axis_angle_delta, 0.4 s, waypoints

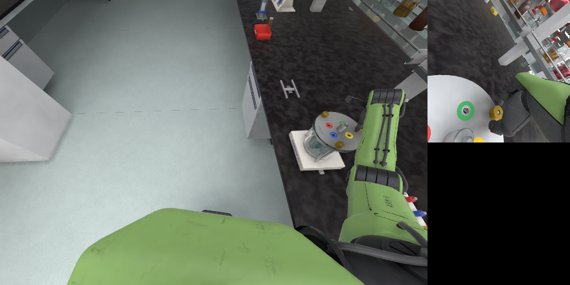R 582 -557 1034, -16 -17 -97, 71 -71 0, 19, tips 15 23 124, 15 71 125, 7 44 71, -10 40 65. Base. Camera 115 8 1589, 48 6 -87, 13 -99 0

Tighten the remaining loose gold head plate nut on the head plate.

position: -0.1 0.2 -0.1; rotation: -0.48 0.28 0.83 36.5; gripper: 1.9; thumb: 0.0 0.0 0.0; index: 0.0 0.0 0.0; middle: 0.0 0.0 0.2; ring: 0.0 0.0 0.0
base: 0.0 0.0 0.0
